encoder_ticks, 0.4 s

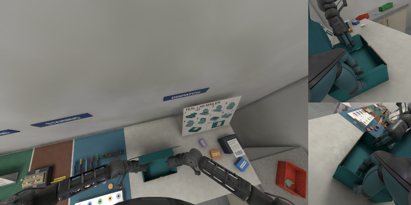R joints -18 48 -46 116 49 -51 -67, 140 -136 50, 1 -7 -100, -26 96 -7, 23, tips 16 32 123, 23 70 125, 6 70 125, -10 41 63. L joints -9 52 -66 116 -135 29 153, 97 79 57, -21 -10 -97, -22 97 -5, 3, tips 16 -34 123, 23 -52 125, 7 -52 124, -10 -43 55. Torso joints 614. Base. Head 0 66. Camera 220 0 905, 41 0 -91, 0 -100 0
1849,2590,1520,3368,2609,1465,1289,23,16,32,123,23,70,125,6,70,125,-10,41,63,1947,2638,1302,3364,507,2378,3786,3,16,-34,123,23,-52,125,7,-52,124,-10,-43,55,614,0,0,2048,2048,2798

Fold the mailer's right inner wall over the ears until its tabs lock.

1859,2628,1541,3274,3004,1527,965,18,16,33,123,23,66,125,6,67,124,-10,41,63,1947,2639,1302,3361,507,2378,3785,0,16,-66,107,20,-40,120,4,-32,111,-10,-42,55,614,0,0,2048,2048,2798
